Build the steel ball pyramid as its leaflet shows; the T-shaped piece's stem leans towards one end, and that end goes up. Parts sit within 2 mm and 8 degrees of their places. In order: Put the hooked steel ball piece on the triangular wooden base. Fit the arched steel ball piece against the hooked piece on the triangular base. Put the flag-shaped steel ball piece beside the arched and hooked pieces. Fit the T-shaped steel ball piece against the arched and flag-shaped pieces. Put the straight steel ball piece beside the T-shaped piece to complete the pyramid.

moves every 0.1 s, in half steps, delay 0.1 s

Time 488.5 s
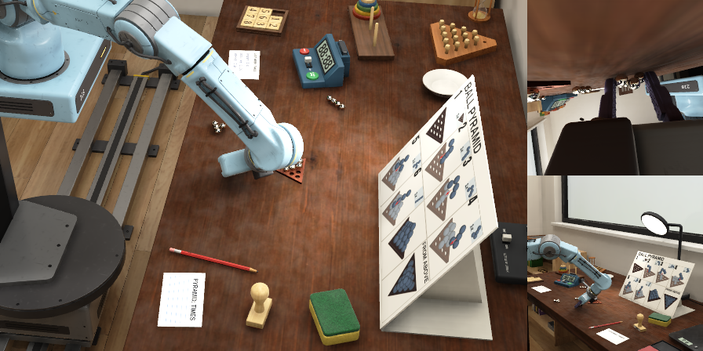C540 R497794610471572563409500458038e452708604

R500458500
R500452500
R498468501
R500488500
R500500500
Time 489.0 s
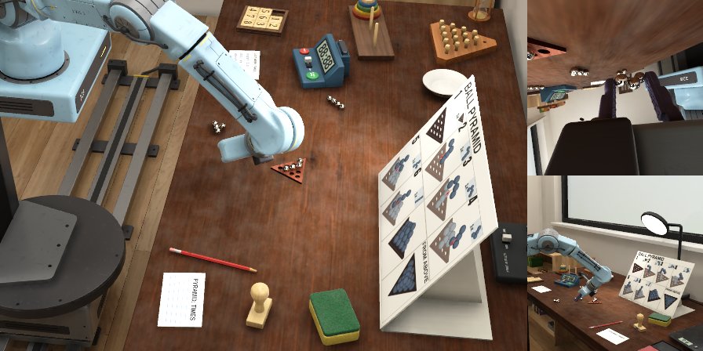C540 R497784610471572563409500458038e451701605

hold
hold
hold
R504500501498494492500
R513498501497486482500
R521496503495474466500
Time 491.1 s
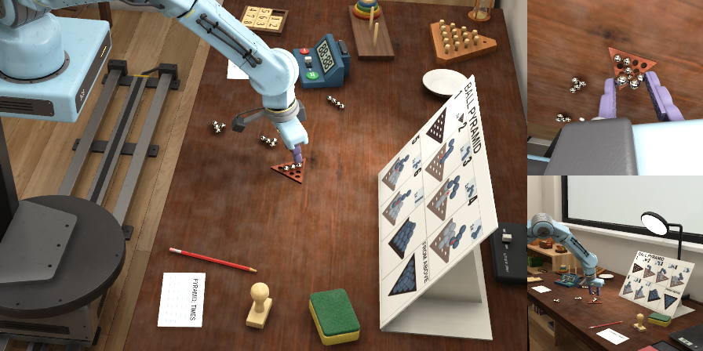C540 R520784611520598509538501407038e446684610

R500500500500500500500
hold
R501502502
R503514503
R505528505
R503534503501498502500
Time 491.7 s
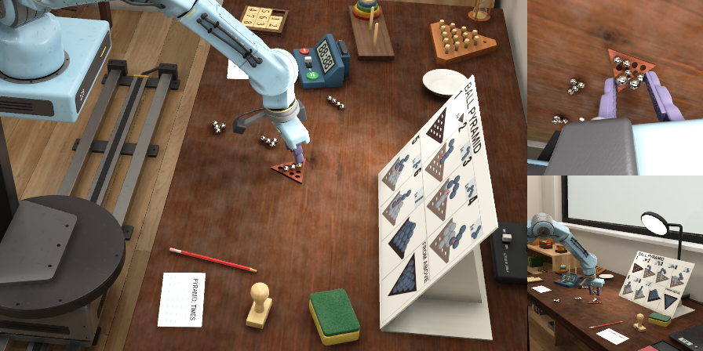C540 R521786611521598508539499408038e447684610

R501532502
R500526500
R500518500
R500510500
R500506500
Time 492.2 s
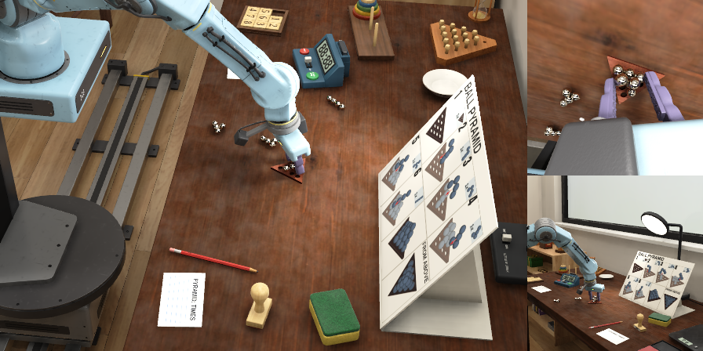C540 R521793612520598508539500408038e450690610

hold
hold
R500500500502500499515
R500500500502500499506
hold
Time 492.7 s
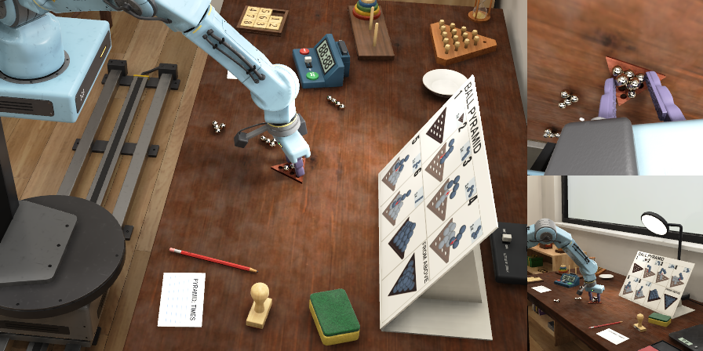C540 R521794612520598509539500408043e450690610

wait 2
R498498501
R499492502
R496476501
R494462502500502500500
R492458508501510502500
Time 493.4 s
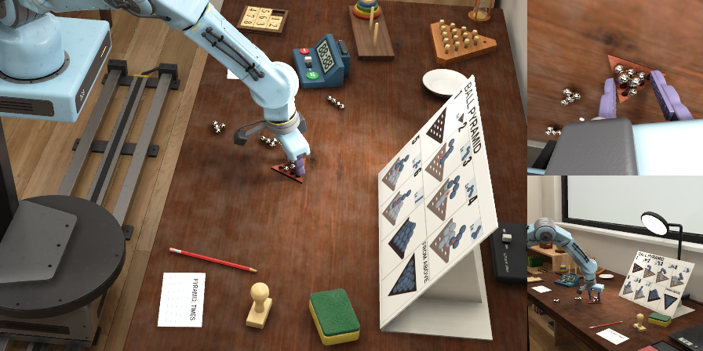C540 R521792612520598509539500408044e449688610

R489464520499518502500
R481472538498536501500
R471482555500552500500
R469494562500558500500
R468504560499558498500
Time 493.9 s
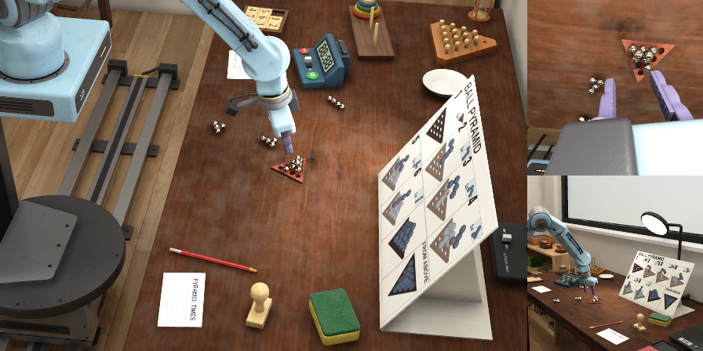C540 R516783620521598503513500401044e448675621

R468512560499558496500
R469514556501556496500
R476514544501544496500
R484512525499528498500
R494506510500512500500
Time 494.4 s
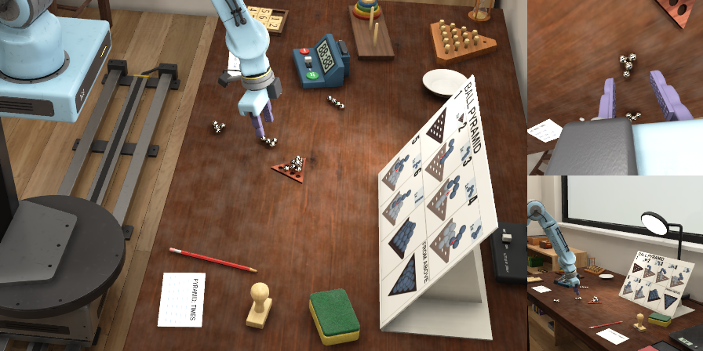C540 R508786635523597492463501407044e454667646

R499502502
hold
hold
hold
hold
R500506494491500484482
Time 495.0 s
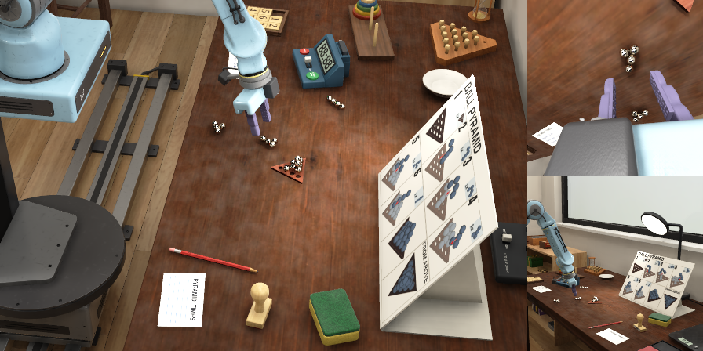C540 R507786636522597490458501409044e454667649

R498512486485498469500
R499514490484498463500
R500518492483498461500e529530583
R501520496484498463500e529540563
R498518494486500473500e525538541
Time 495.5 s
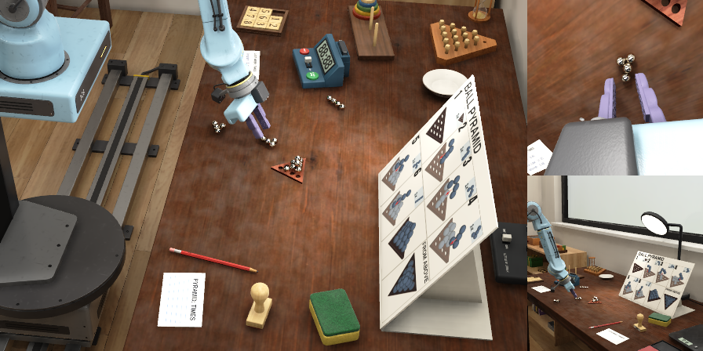C540 R507790634549585479460501408026e459670665

R498518494491500484500e519532526
R499516496
R499512496
R499504498499500498500
hold
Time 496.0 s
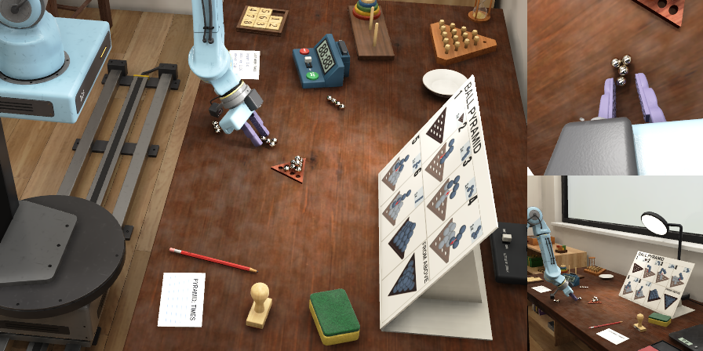C540 R507794633557578475460500408026e464677671

hold
R500500500500500500474
hold
hold
hold
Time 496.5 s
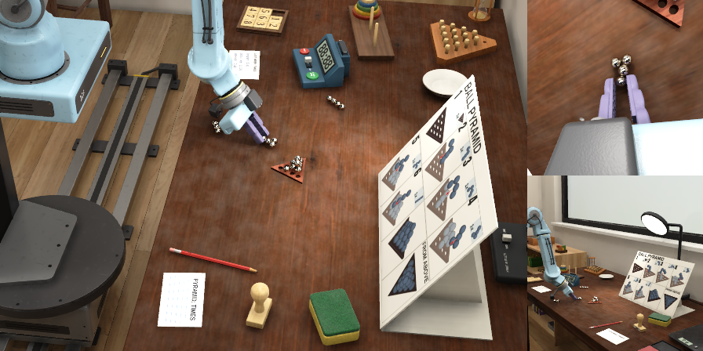C540 R507794633558578475460500408013e464678671

hold
hold
hold
R500490500
R500478500
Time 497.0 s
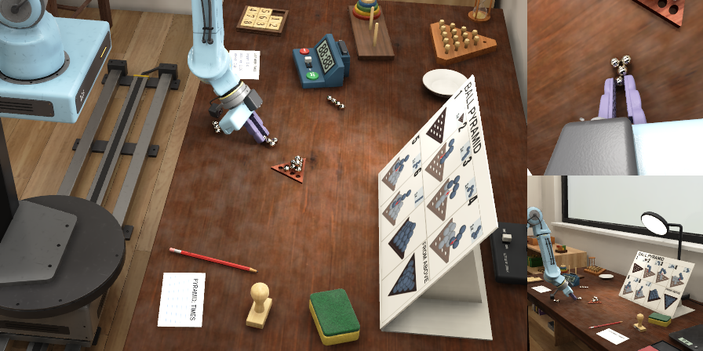C540 R507794633558578475460500408012e464678671

R500462500
R500452500
R498462501
hold
hold
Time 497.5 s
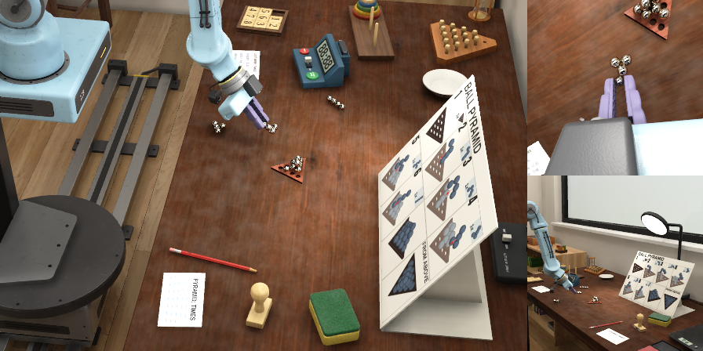C540 R507785633558578475460500408012e459669671

R505486497494496508500
R511472493486492518500
R516472490476488533500
R521478484466482544500
R523482484464478551500
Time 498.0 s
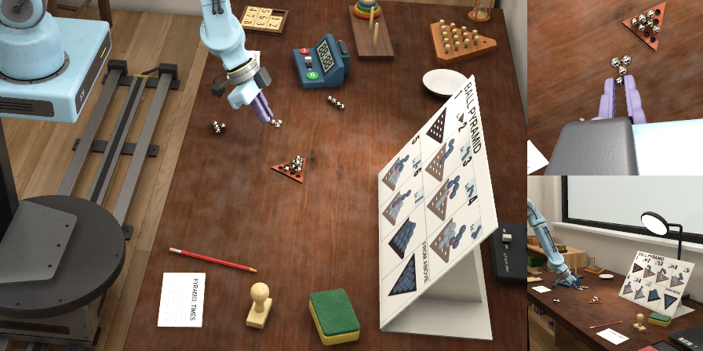C540 R509780631545583468469481407012e457667675

R522486482465478555500
R522488480467478556500
R522490482470478558500
R522494480470478560500
R523496477473478563500
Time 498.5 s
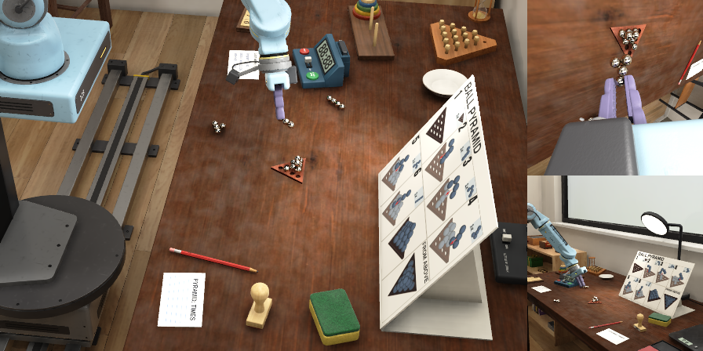C540 R515776625508585448509448415012e460673680

R521498478478478566500
R521502478481480567500
R522504480483482569500
R522508480487484568500
R522508480488486565500
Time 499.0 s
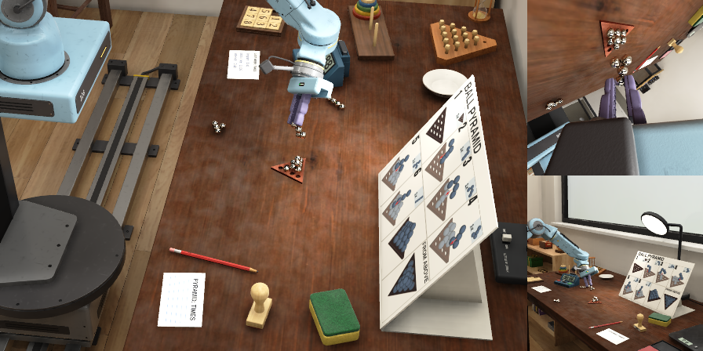C540 R522776619470567432557456431012e471693678

R518508483492488556500
R513508488495492543500
R511504489495496536500
R514506490497496536500
R511506489499496533500
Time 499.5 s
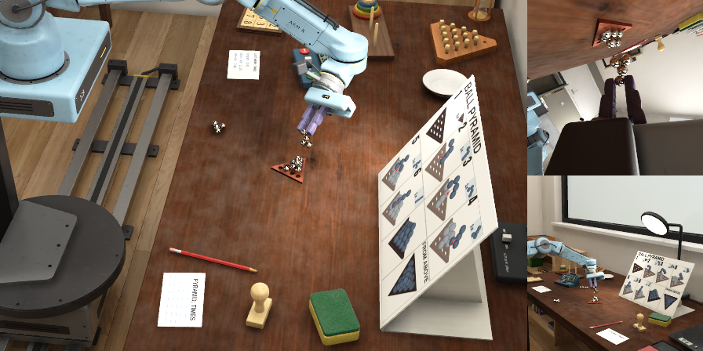C540 R526778616450546426577484438012e478721673

R506504492498498523500
R505504495498500517500
R502504499499500511500e487578445
R498506501
R498502501501500502500
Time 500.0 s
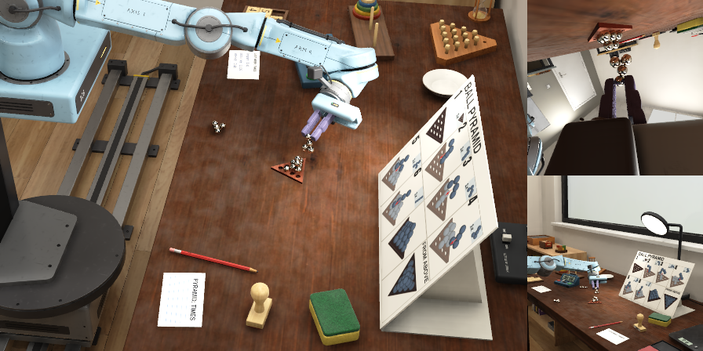C540 R528779614444536425579496439012e476746661

hold
hold
R497496488498500501500e507470517
R490498480e508438537
R487502481502498499500e510440537
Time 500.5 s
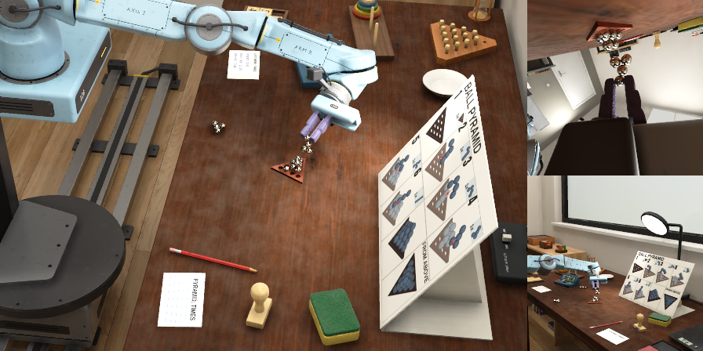C540 R527779612444535425579497439012e477744661

R487504481e504454522
R484504471500498500500
R477510461501498502500
R482520470501498502500
R490530486
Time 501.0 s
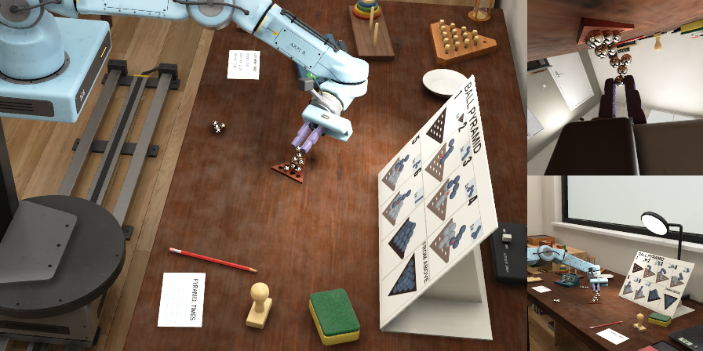C540 R522781605445536425580499440012e478732666

R498530499
R501522502
R503514503
R501510502
hold
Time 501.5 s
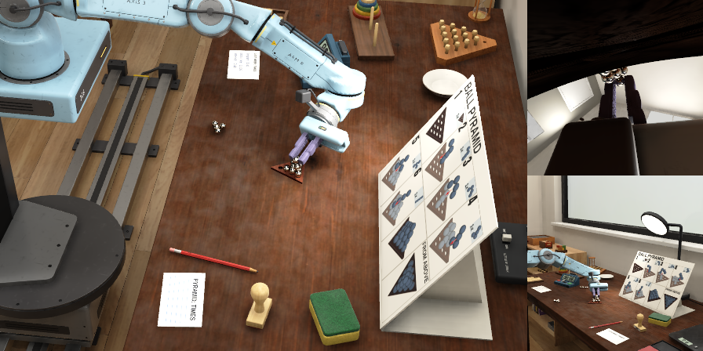C540 R521787604445535424581499441012e478736665

hold
R501500502500500500529
hold
hold
hold
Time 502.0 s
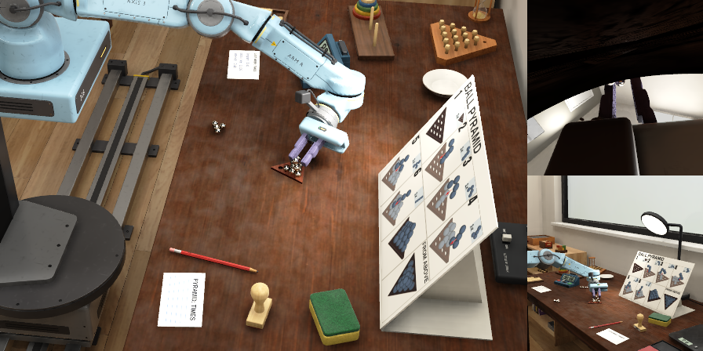C540 R521787605445535424581499441026e478736665

hold
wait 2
R500498500
R501496502
R505486509
R509474516
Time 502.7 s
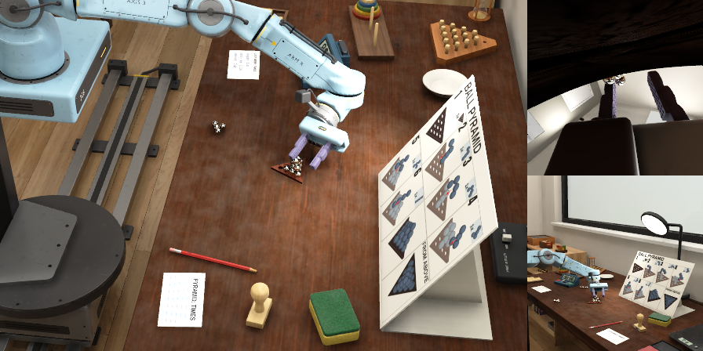C540 R521787605445535424581499441041e478736665

R498470517504496501500
R484474517513492501500
R470480520518490499500
R463488524520486499500
R460494527522484498500
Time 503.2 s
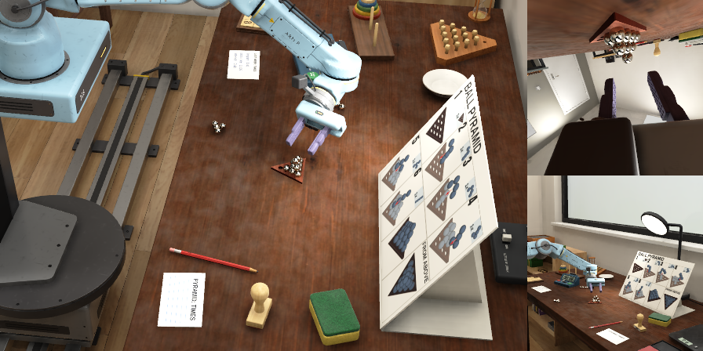C540 R519780609449541425583503445041e478720672

R458496530524484498500
R456496530524482498500
R451498534526478495500
R442500538529472494500
R437504542532468496500
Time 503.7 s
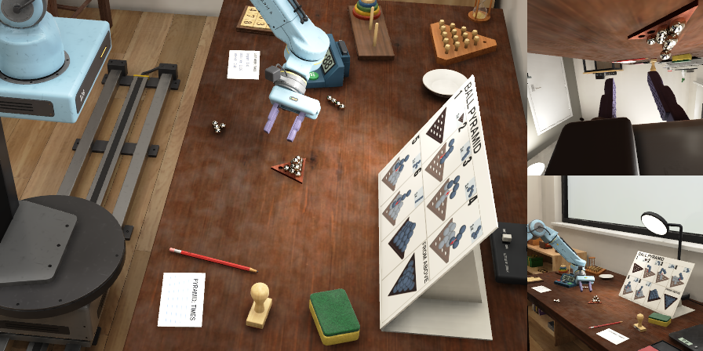C540 R507779618463559428592511462041e471692678

R431510545531464494500
R426514547531458492500e449416501
R431514543525460491500e455434495
R447514535519470493500e469458502
R460514527513476494500e480476518
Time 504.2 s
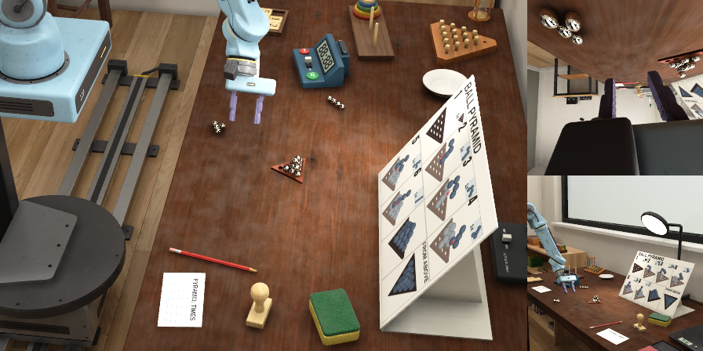C540 R489782630492579439599510500041e458669678

R463512524511476493500e485488537
R465512524511476493500e485498562
R470510520509480495500e489506567
R479508516505488497500e494508547
R482506509503492497500e497504519
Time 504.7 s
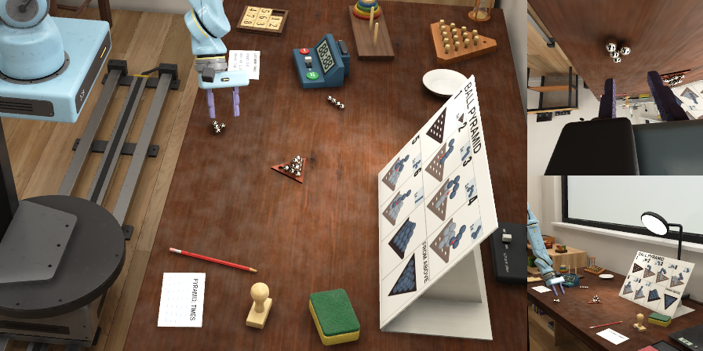C540 R479785637509585448597503523041e454667690

R483508507504492499500e499492482
R486506508503492497500
hold
R499500502501498498500
hold
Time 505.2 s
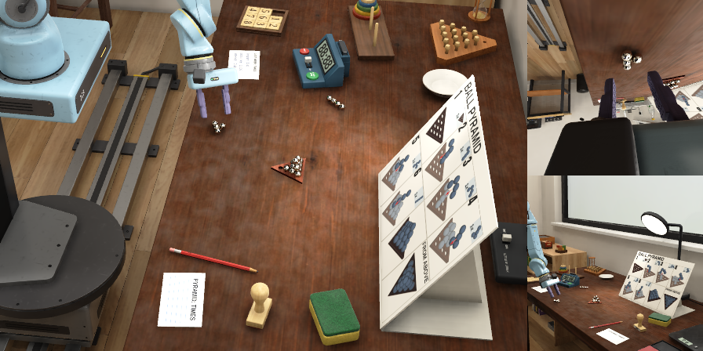C540 R475786639515586452596500529041e453665687

hold
R511512495
R520524490501498502500
R516530491
R508526498
